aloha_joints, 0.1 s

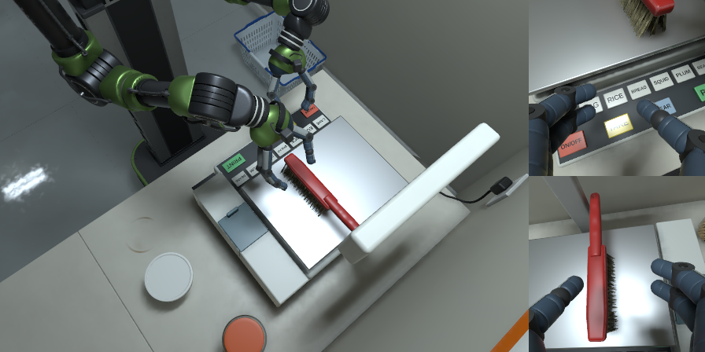R joints -23 7 113 28 -68 100, 599 20 273, 67 6 -74, 1 -100 -7, 66, tips 0 -42 146, 12 41 147, -12 41 147. L joints 14 -18 125 53 -100 48, 438 169 180, 61 -23 -76, -41 -91 -6, 39, tips 0 28 146, 12 -28 147, -12 -28 147. Torso joints 816. Camera 793 -245 984, -29 27 -92, 62 78 3
[0.246, -0.320, 2.187, 0.921, -1.739, 0.839, 0.31, 0.000, 0.028, 0.146, 0.012, -0.028, 0.147, -0.012, -0.028, 0.147, -0.399, 0.129, 1.975, 0.492, -1.193, 1.743, 0.52, 0.000, -0.042, 0.146, 0.012, 0.041, 0.147, -0.012, 0.041, 0.147, 0.816]

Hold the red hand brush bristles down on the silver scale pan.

[0.061, -0.343, 2.220, 0.917, -1.686, 0.958, 0.24, 0.000, 0.024, 0.146, 0.012, -0.024, 0.147, -0.012, -0.024, 0.147, -0.507, 0.202, 1.956, 0.359, -1.266, 1.873, 0.47, 0.000, -0.041, 0.146, 0.012, 0.040, 0.147, -0.012, 0.040, 0.147, 0.816]
